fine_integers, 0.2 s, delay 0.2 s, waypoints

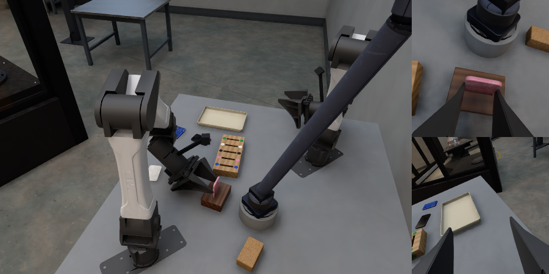R 277 -349 911, 85 48 -24, 46 -88 -12, 75. L 114 68 854, -63 -41 -66, -55 84 0, 39. Camera -323 372 1458, 65 -42 -63, -54 -84 0
27717,-34864,91134,-21686,-4269,-16425,7500,11409,6795,85363,6602,-22182,2956,3882

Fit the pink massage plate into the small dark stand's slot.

27717,-34859,91133,-21685,-4269,-16424,7500,11364,6780,85311,6525,-22162,2884,2882
